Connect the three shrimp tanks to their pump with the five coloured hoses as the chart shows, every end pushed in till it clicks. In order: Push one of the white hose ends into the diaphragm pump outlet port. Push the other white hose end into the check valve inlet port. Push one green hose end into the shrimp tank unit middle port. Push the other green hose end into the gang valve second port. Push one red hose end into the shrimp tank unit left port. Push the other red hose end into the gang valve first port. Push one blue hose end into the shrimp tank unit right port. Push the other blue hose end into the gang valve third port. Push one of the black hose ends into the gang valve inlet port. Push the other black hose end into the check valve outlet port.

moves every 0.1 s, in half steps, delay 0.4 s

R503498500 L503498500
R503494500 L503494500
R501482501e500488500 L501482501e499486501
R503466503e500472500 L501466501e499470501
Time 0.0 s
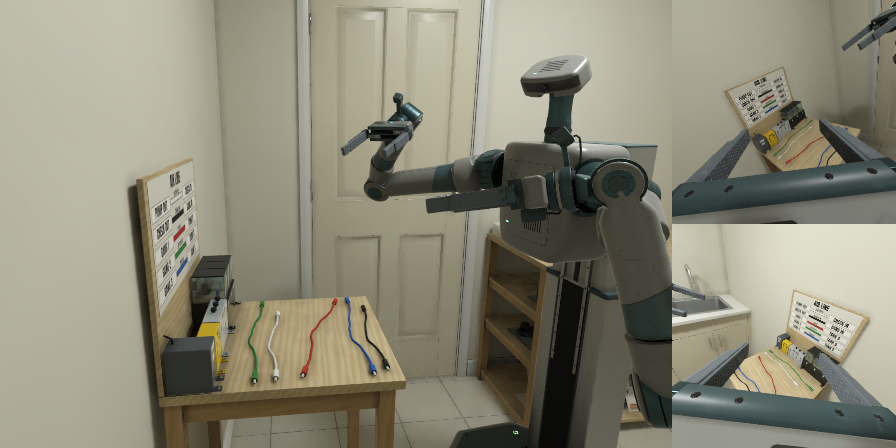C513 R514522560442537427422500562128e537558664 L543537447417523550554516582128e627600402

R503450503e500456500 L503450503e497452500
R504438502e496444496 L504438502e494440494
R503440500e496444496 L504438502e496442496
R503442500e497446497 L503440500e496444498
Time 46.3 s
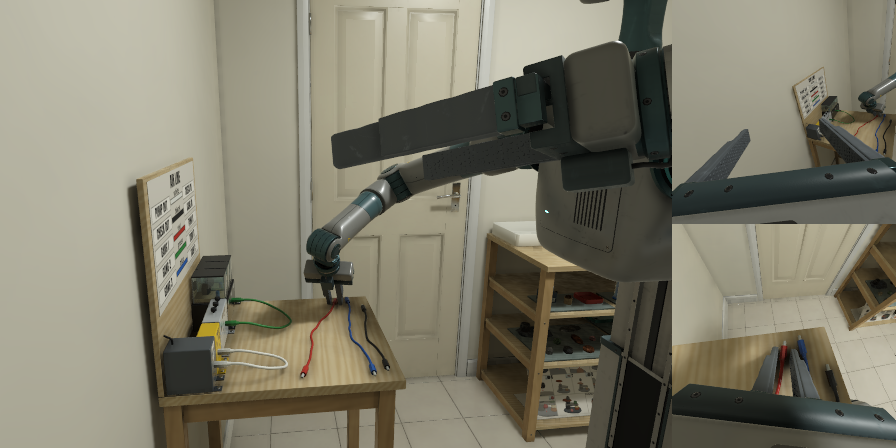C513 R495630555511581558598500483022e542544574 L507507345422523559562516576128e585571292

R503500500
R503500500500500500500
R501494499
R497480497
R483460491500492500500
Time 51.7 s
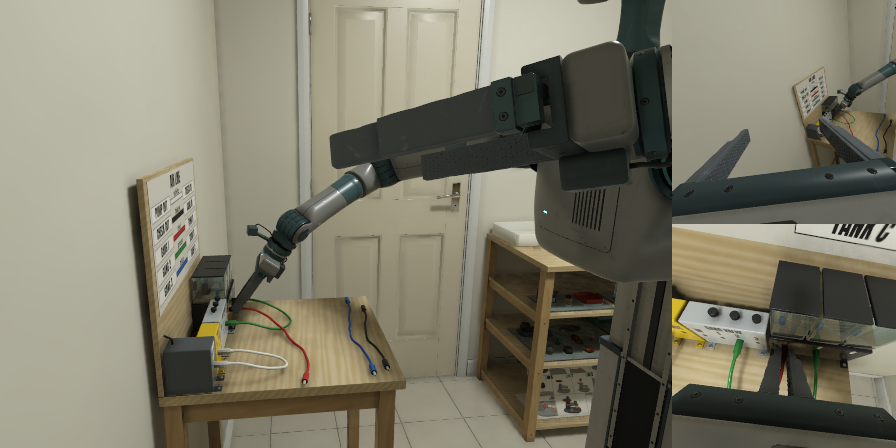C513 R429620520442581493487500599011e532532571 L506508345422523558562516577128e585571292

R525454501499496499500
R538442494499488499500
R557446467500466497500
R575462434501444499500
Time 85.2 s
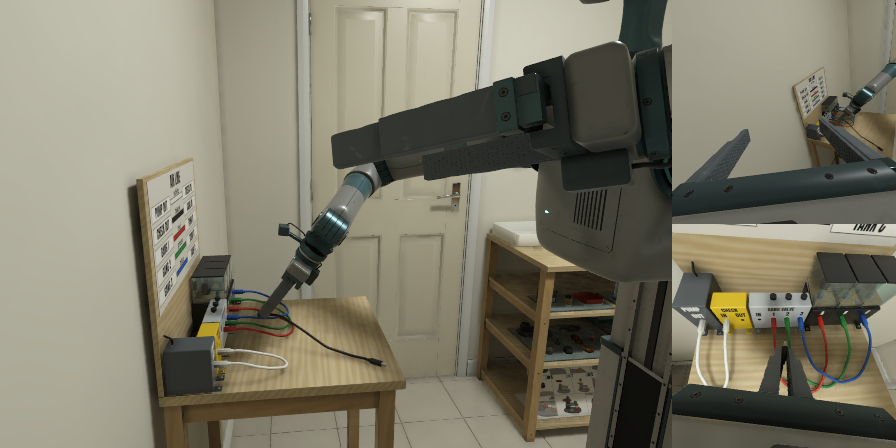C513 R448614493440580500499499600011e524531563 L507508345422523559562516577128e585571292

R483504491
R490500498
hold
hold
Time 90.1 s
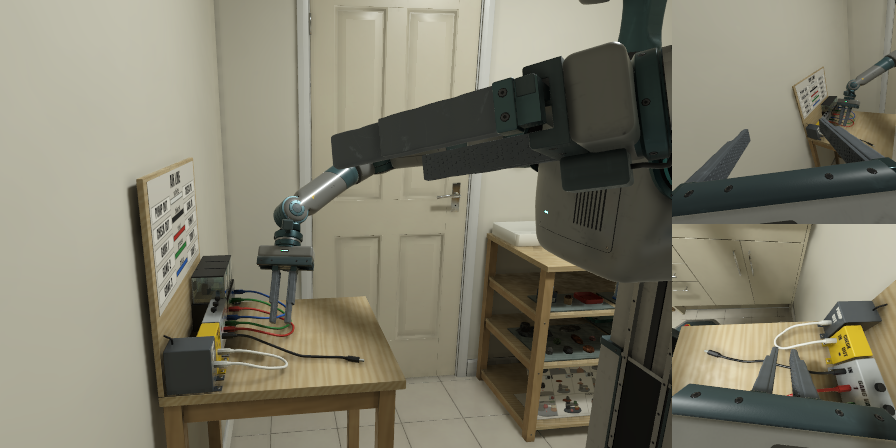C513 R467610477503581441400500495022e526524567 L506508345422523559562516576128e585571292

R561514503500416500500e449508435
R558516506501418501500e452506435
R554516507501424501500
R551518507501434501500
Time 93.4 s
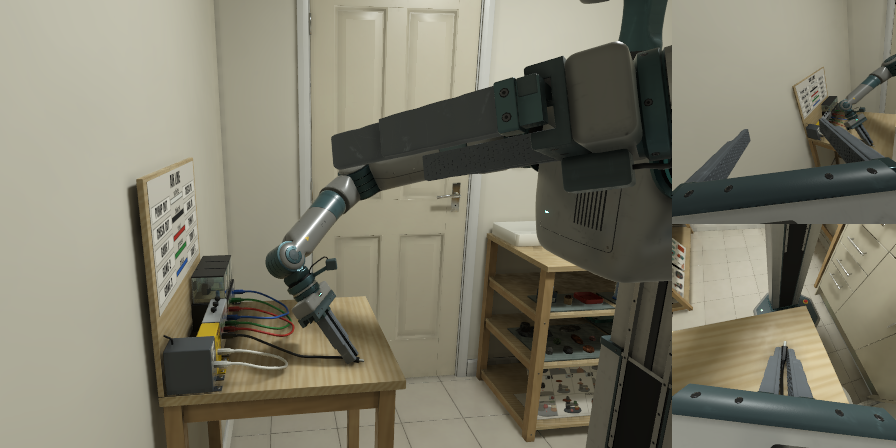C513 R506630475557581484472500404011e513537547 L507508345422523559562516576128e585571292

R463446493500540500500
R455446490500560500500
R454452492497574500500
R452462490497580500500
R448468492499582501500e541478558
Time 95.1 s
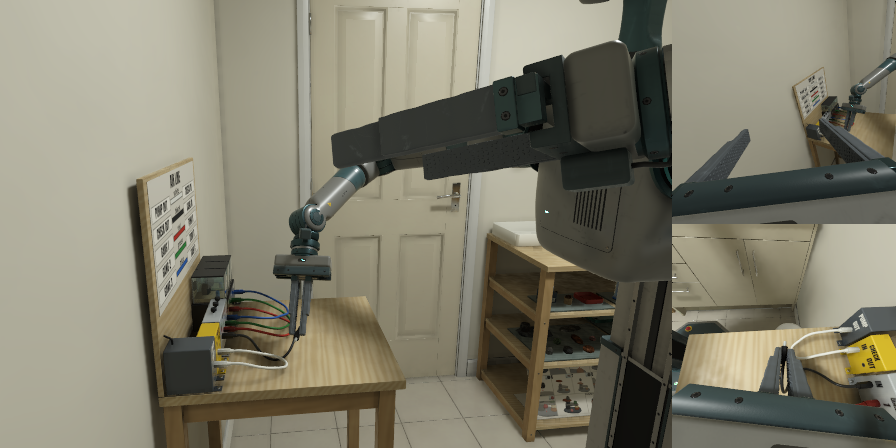C513 R473614471491581442401500515011e528523570 L507507345422523559562516576128e585571292

R442498508500576503500e502572482
R436498511500582503500e489568469
R436498511500584503500e474562453
R440502513500580503500e467554445
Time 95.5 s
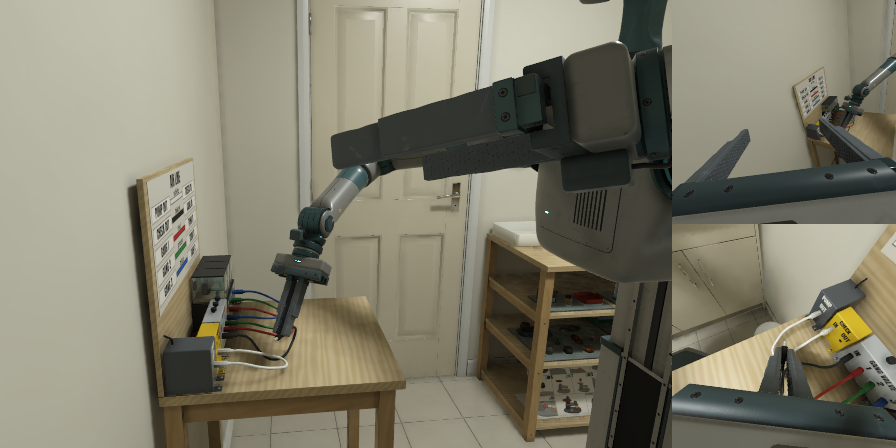C513 R464614471469582451416501555011e529528569 L507507345422523559562516576128e585571292

R447508511500574503500e465552440
R454520510501560501500e466544441
R462530509500546500500
R466530508500528500500
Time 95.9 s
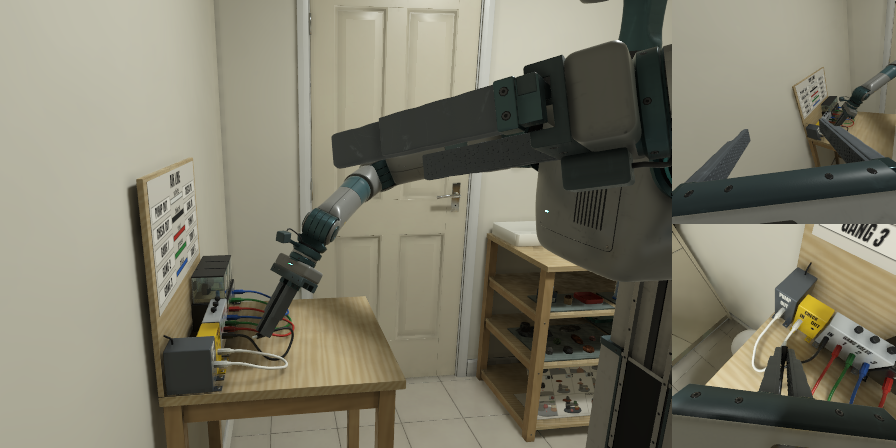C513 R454614473451581468446500584011e528536565 L507507345422523559562516576128e585571292

R469522505
R476512501
R484504501
R492500500
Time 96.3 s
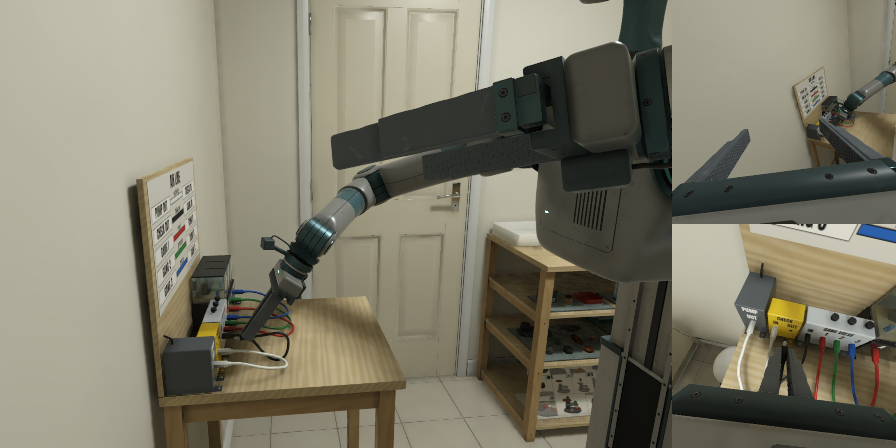C513 R444618474443581490484500599011e521545554 L507508345422523559562516576128e585571292

hold
hold
hold
R500498500
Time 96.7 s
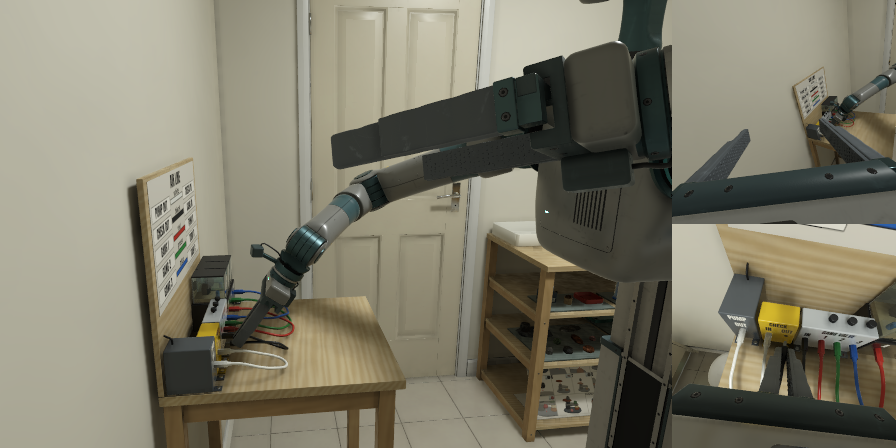C513 R440620475442581492487500599011e520546552 L507508345422523559562516576128e585571292

R496498498
R490498498
R486498500
R482498498
R476498498500500503500
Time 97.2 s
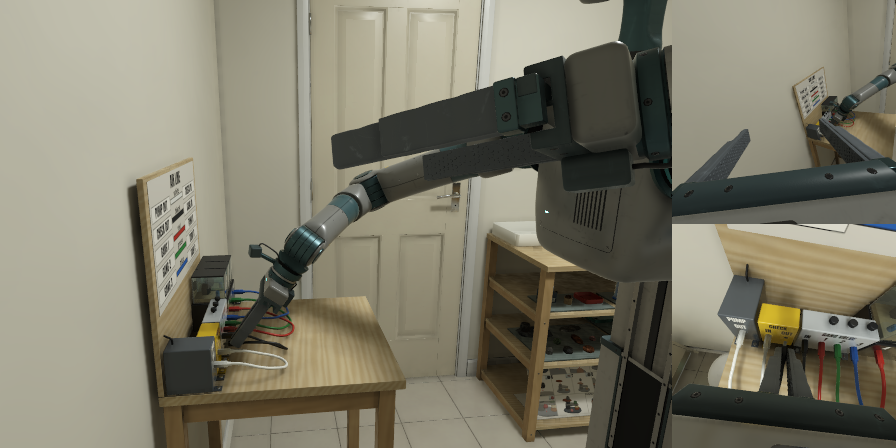C513 R440620475442581492487500599011e520546552 L507508345422523559562516576128e585571292

R465498495500500506500
R453498495500500508500
R455498496
R460498496
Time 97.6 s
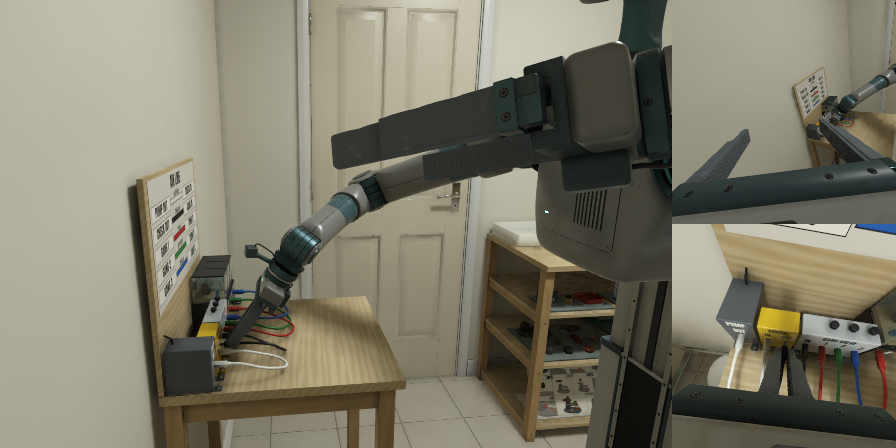C513 R437620474442581493487500599011e519546550 L507507345422523559562516576128e585571292

R479498498498500507500e496498496
R493498501498500504500
R503496503
R510496502499500501500
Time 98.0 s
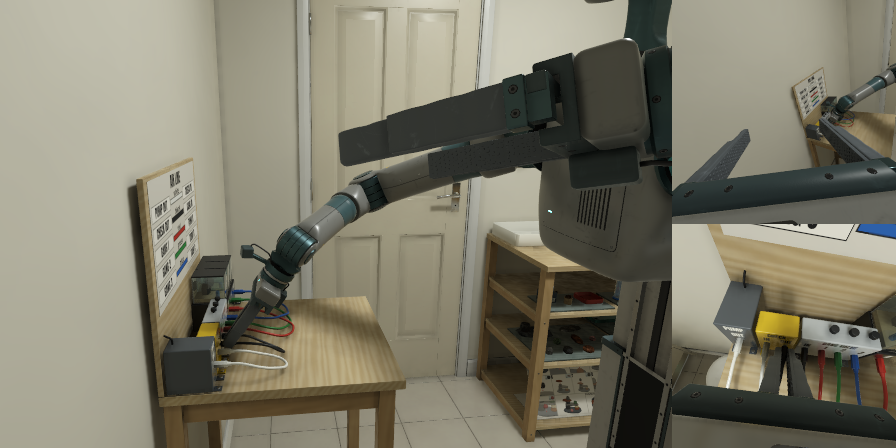C513 R435620474442581493487500599011e518547548 L508507346422523559562516576128e585571292

hold
R508496500
hold
hold
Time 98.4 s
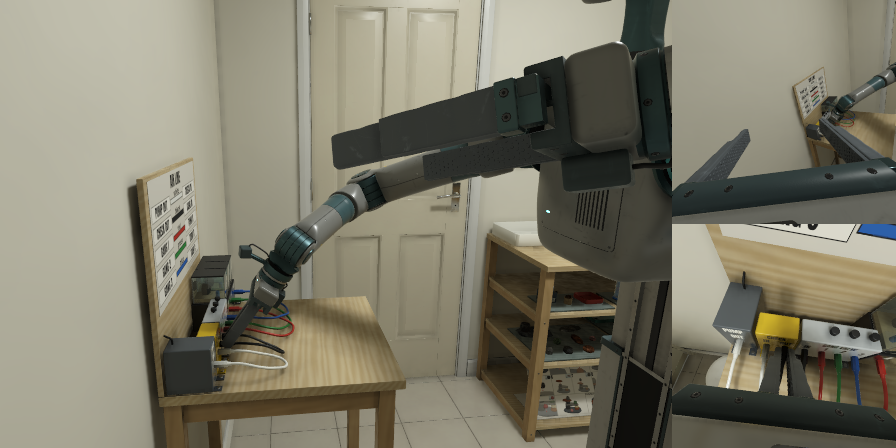C513 R435620474442581493488500599011e518546549 L506508345422523559562516577128e585571292

hold
R504496499500500500511
R503494500
R504484502
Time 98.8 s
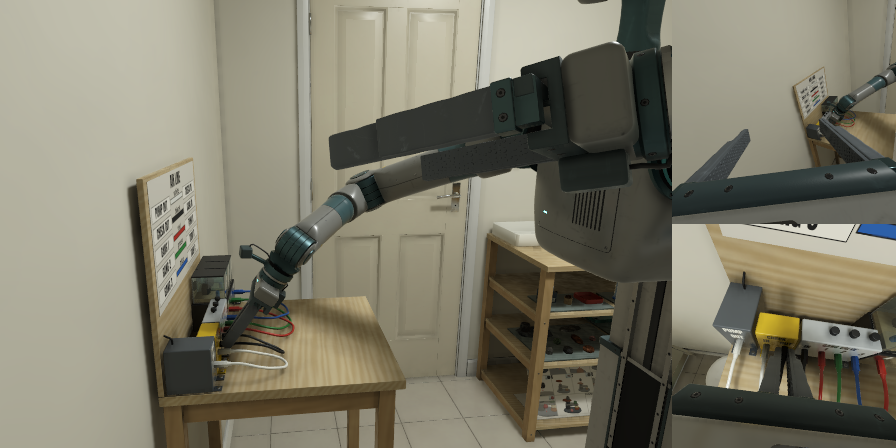C513 R435620474442581493488500599011e518546549 L506508345422523558562516577128e585571292

R511474503
R524454505
R539436512
R560426531499500501500
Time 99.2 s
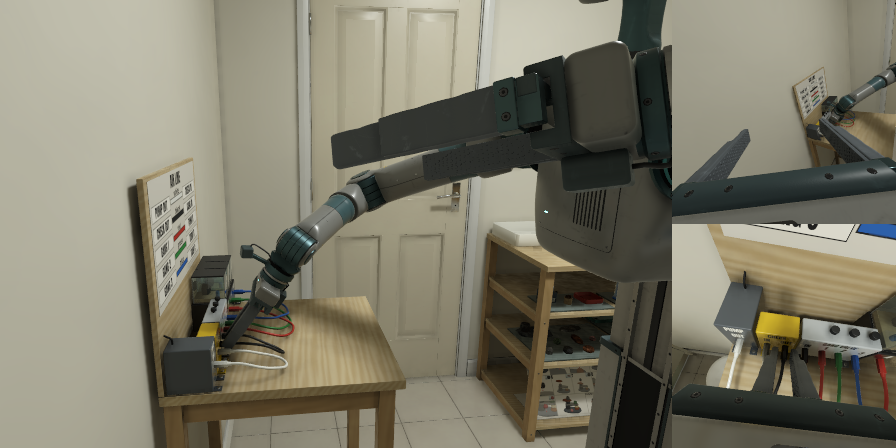C513 R435620474442581493488500599022e518546549 L507507345422523559562516576128e585571292

R581424553e543454575
R593432569500500503500
R596438575
R589450570
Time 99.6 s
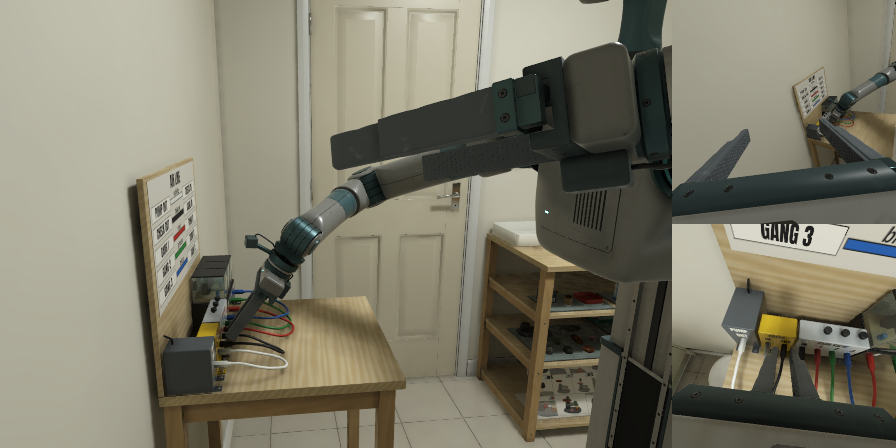C513 R440612475442581493488500599022e521542555 L506508345422523559562516576128e585571292

R575458561500500500500
R558468547
R543476534
R528482523
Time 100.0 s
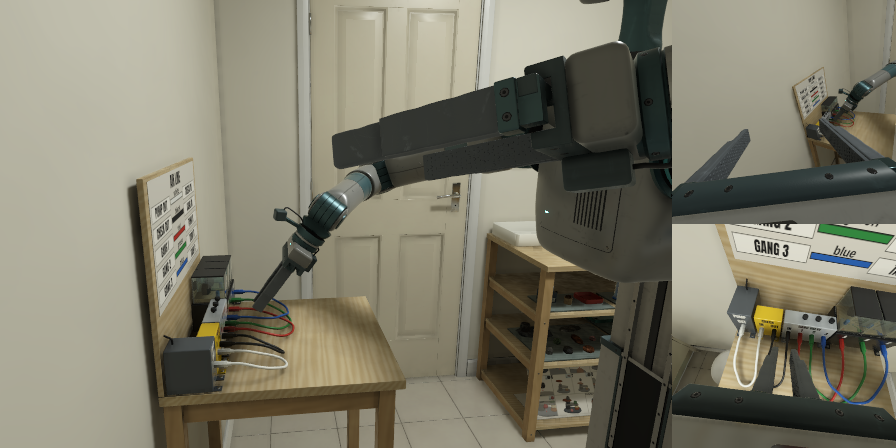C513 R455600487440580493488500599022e532534570 L507507345422523559562516576128e585571292

R518488516
hold
hold
R503498500
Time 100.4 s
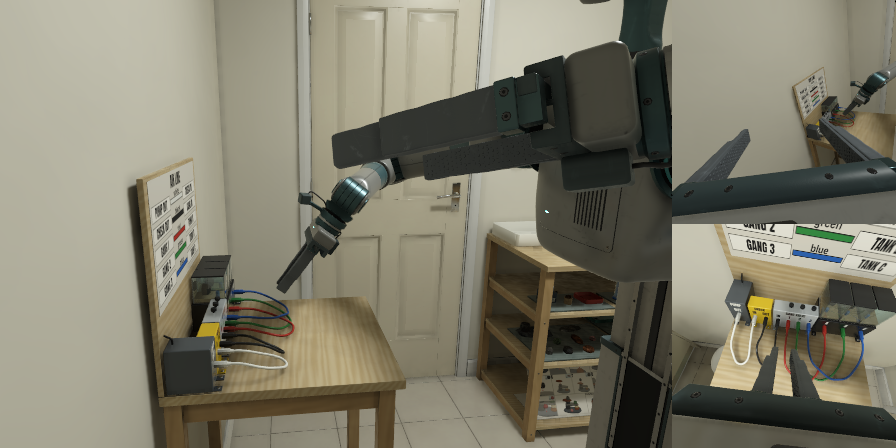C513 R465594495440580493488500599022e540530577 L507507345422523559562516576128e585571292

hold
hold
hold
hold
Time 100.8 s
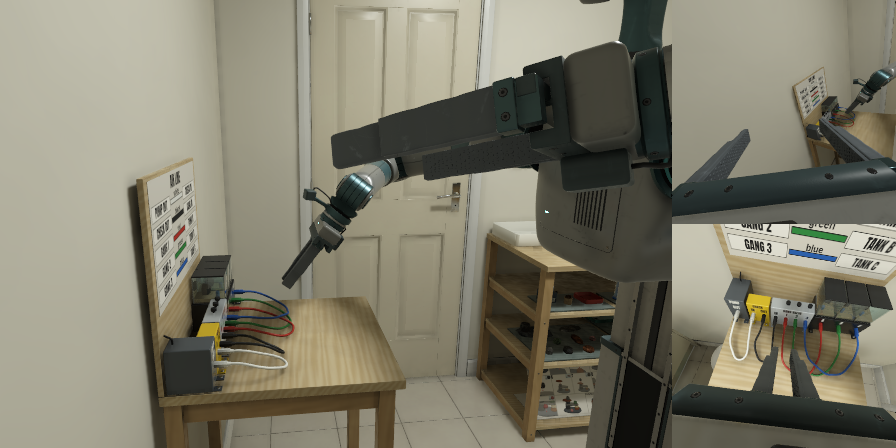C513 R466593496440580493488500599022e541530578 L507508345422523559562516576128e585571292

hold
hold
hold
hold
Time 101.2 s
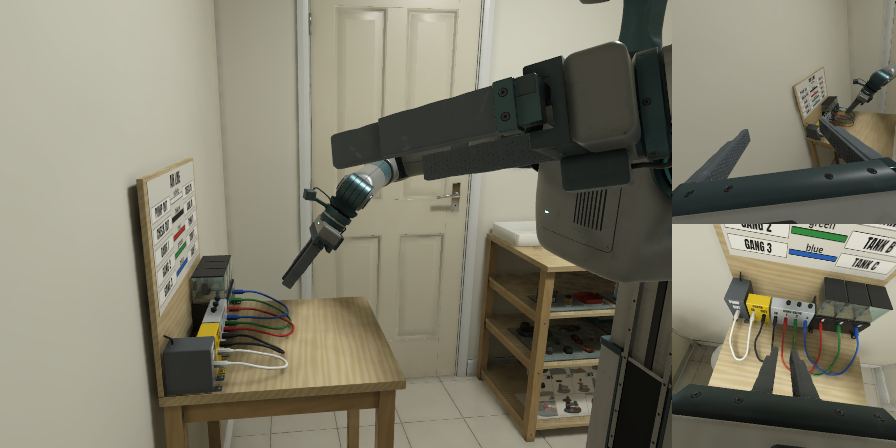C513 R466593496440580493488500599022e541530578 L507507345422523559562516576128e585571292

hold
hold
hold
hold
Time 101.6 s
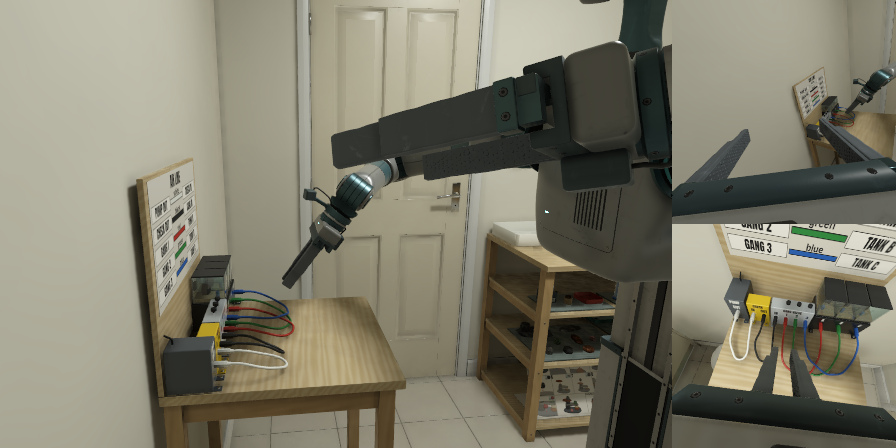C513 R466593496440580493488500599022e541530578 L507507345422523559562516576128e585571292

done
